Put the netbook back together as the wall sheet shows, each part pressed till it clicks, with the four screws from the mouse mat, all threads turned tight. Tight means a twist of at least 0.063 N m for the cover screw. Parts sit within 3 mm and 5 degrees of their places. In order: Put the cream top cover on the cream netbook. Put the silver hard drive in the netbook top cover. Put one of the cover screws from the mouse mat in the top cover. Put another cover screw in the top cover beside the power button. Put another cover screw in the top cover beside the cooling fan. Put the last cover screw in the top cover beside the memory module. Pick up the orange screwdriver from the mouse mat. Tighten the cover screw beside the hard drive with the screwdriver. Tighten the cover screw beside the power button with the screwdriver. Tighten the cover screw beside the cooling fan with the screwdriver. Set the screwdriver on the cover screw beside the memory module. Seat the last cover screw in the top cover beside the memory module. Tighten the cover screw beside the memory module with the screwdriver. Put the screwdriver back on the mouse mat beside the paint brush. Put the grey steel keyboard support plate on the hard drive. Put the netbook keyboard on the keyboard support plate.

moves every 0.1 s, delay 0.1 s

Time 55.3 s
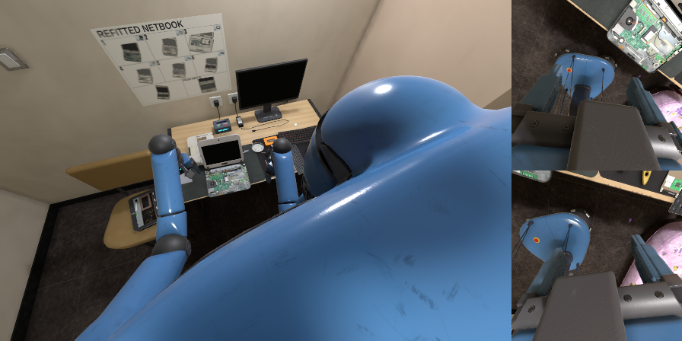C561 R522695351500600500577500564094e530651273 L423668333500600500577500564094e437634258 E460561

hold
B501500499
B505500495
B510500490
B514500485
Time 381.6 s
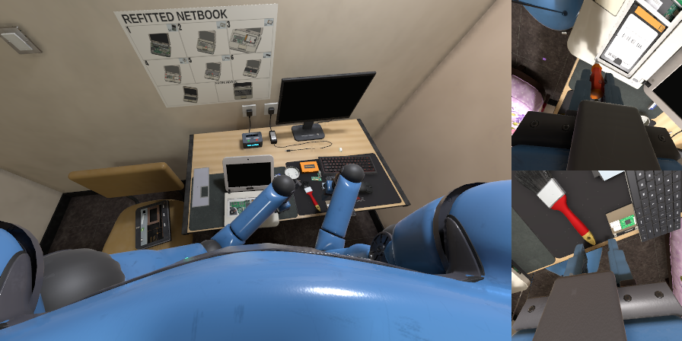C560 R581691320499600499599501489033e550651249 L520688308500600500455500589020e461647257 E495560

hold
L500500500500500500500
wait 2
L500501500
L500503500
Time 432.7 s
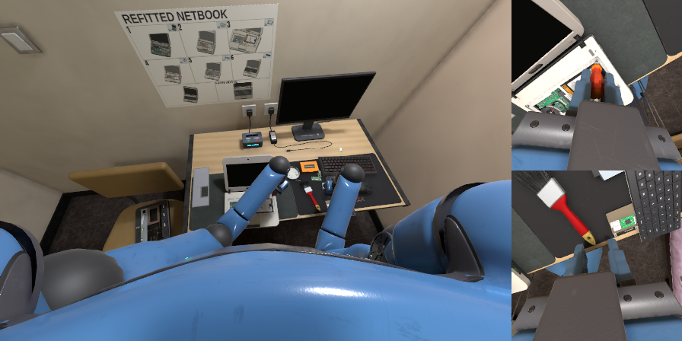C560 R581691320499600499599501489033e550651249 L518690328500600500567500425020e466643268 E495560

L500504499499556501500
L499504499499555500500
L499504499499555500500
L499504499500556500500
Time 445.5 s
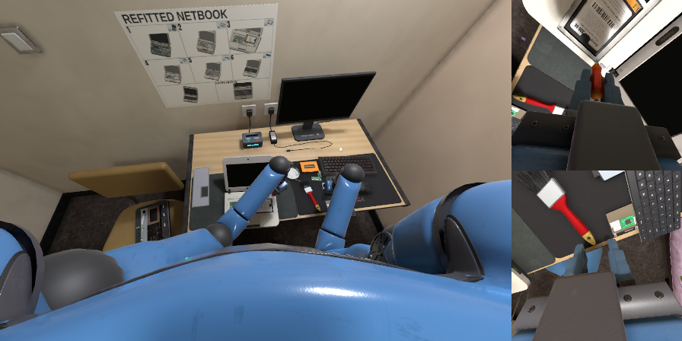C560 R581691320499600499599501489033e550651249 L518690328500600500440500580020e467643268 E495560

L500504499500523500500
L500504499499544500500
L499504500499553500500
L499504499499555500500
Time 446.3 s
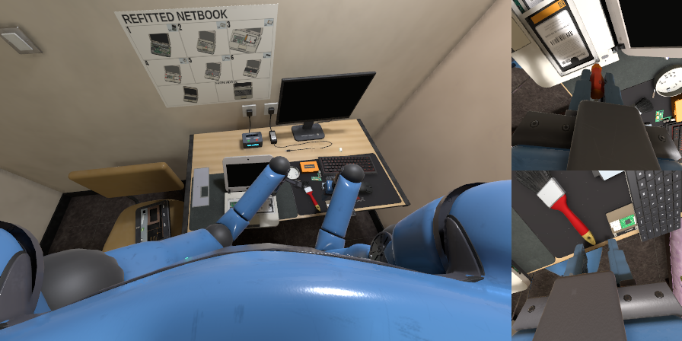C560 R581691320499600499599501489033e550651249 L518690328500600501559499580020e467643268 E495560

L499504500499556500500
L499504499499556500500
L499504499500555500500
L499504499500555501500
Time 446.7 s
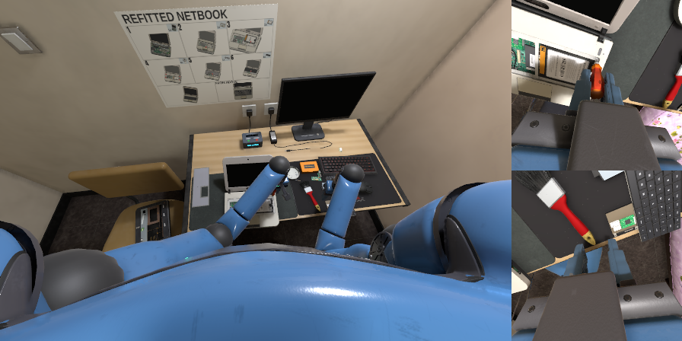C560 R581691320499600499599501489033e550651249 L518690328500600500600500510020e466643269 E495560

L499504500499555501500
L499504500499556501500
L499504499500556500500
L499504499500555500500
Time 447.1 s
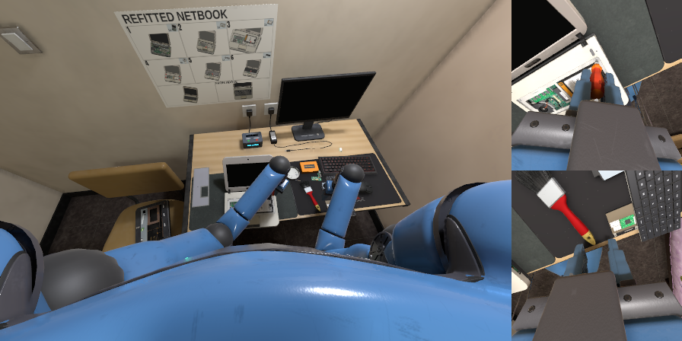C560 R581691320499600500599501489033e550651249 L518690328500600500574500432020e467643269 E495560

L499504500500555500500
L499504500499556501500
L500504500500556501500
L499504499500555500500
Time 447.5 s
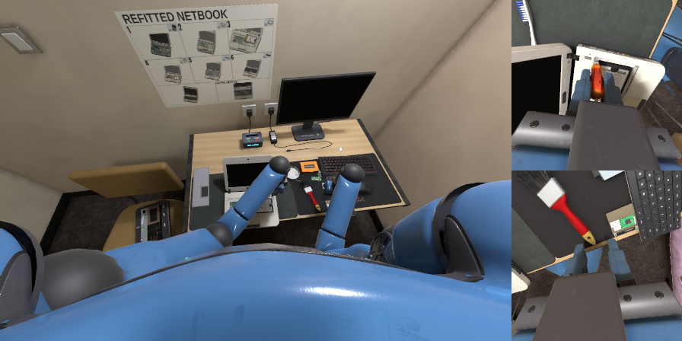C560 R581691320499600500599501489033e550651249 L518690328500600500499500400020e467643269 E495560

L499504500500555500500
L499504500499556500500
L500504500500556500500
L500504499500555500500
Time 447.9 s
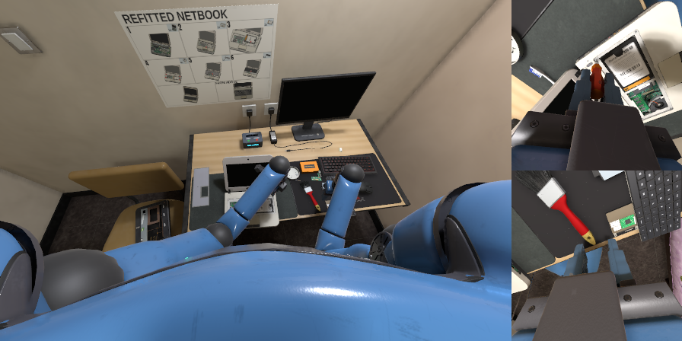C560 R581691320499600500599501489033e550651249 L518690328500600500425500434020e467643269 E495560

L500504499500555500500
L499504500499556500500
L499504500499556500500
L499503499500552500500
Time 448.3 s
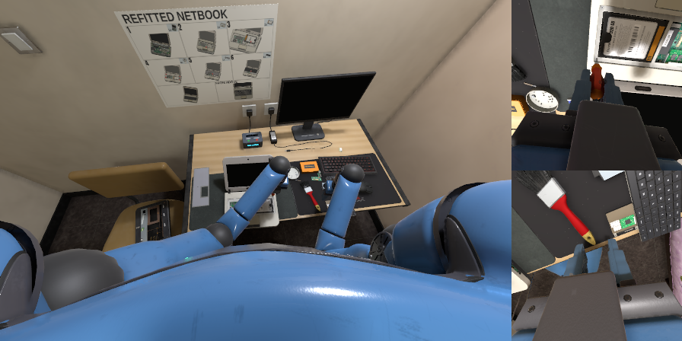C560 R581691320499600499599501489033e550651249 L518690328500600500401500511020e467643269 E495560

L500498499500532500500
L500493499500508500500
L500493500500479500500
L500497500500456500500
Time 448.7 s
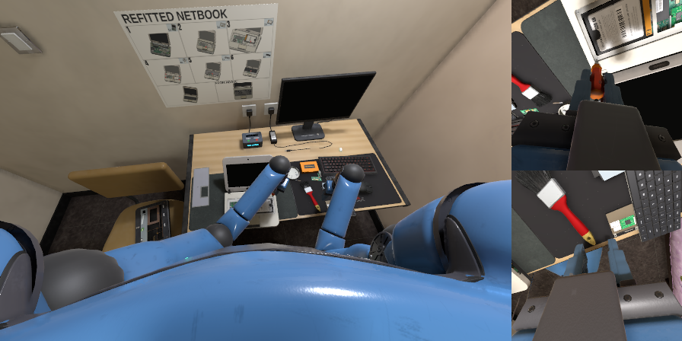C560 R581691320499600499599501489033e550651249 L518688328500600500409500542020e467643268 E495560

L500499500500447500500
L500500500500446500500
L500500500500446500500
L500500500500446500500
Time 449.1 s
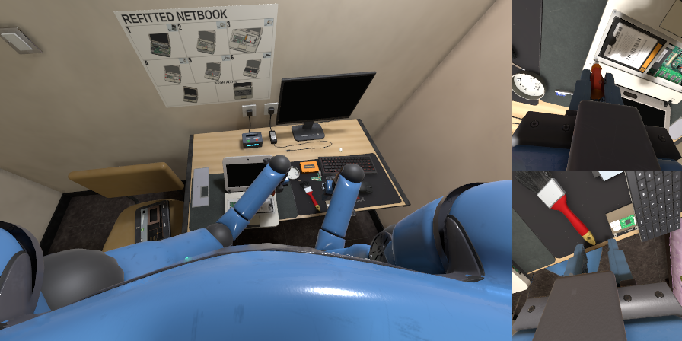C560 R581691320499600499599501489033e550651249 L518688328500600500407500464020e467643268 E495560

L500500500500446500500
L500500500500445500500
L500499500500445500500
L500499500500446501500
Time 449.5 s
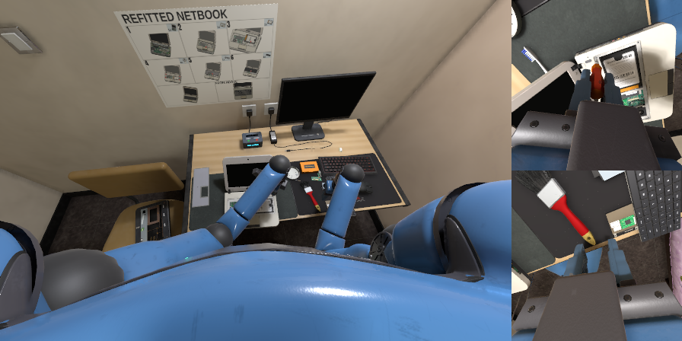C560 R581691320499600499599501489033e550651249 L518688328500600500464500407020e467643268 E495560

L500500500500446501500
L500500500500445500500
L500500500501445500500
L500500500501445500500
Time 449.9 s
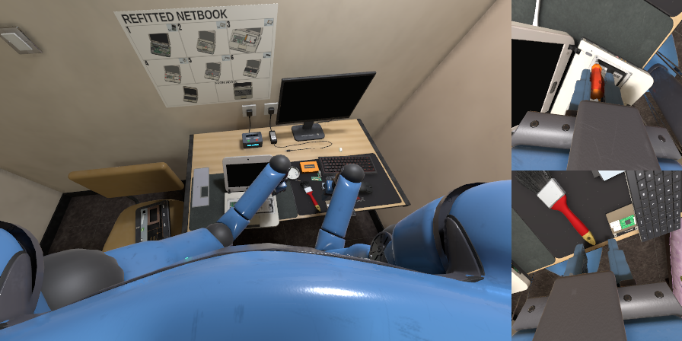C560 R581691320499600499599501489033e550651249 L518688328499600500545500411020e467643269 E495560

L500500500500446500500
L499499500500446500500
L500499500500445500500
L500500500500445500500
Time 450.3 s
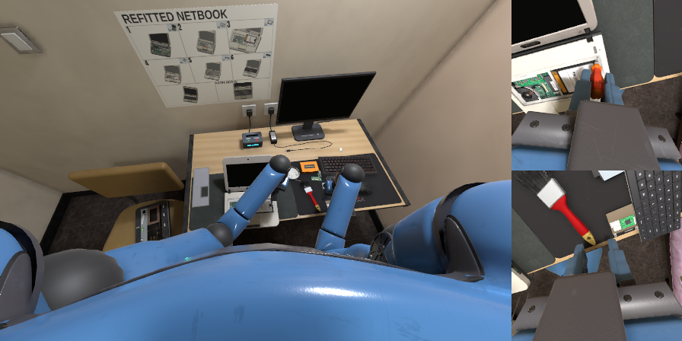C560 R581691320499600499599501489033e550651249 L518688328499600500596501474020e467643269 E495560

L500500500501446500500
L500500499501446500500
L500500499500445500500
L500500500500445500500
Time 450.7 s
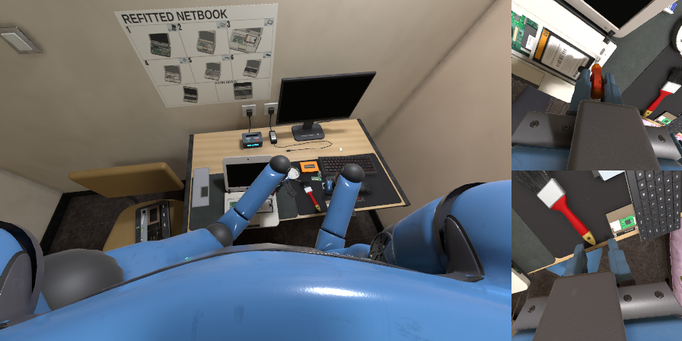C560 R581691320499600499599501489033e550651249 L518689328499600500584500554020e467643268 E495560

L500500500500446500500
L500499500501445500500
L500499500501445500500
L500500500500446500500
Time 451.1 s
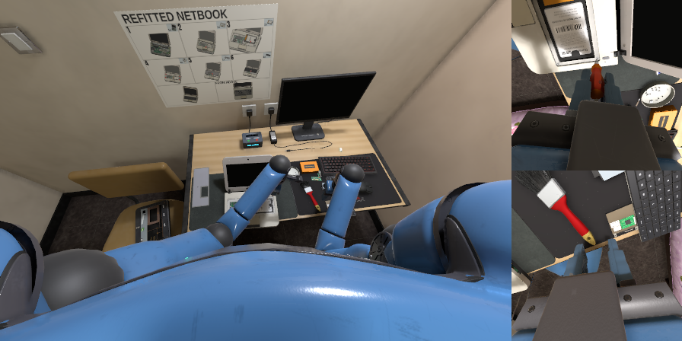C560 R581691320499600499599501489033e550651249 L518688328500600500516500599020e467643268 E495560

L500500500500446500500
L500500500500449500500
L500500500501468500500
hold
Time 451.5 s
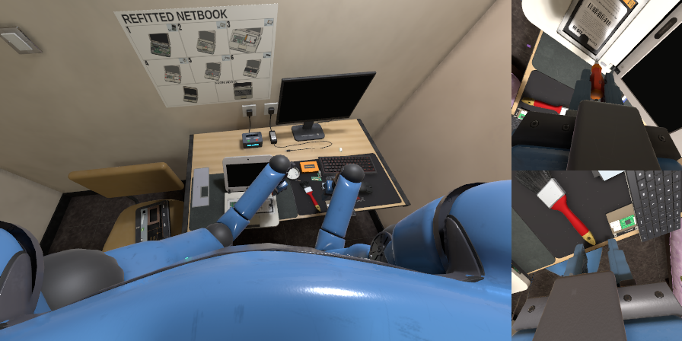C560 R581691320499600499599501489033e550651249 L518689328500600500443500582020e467643269 E495560

L500499499500499500500
hold
hold
L500502500
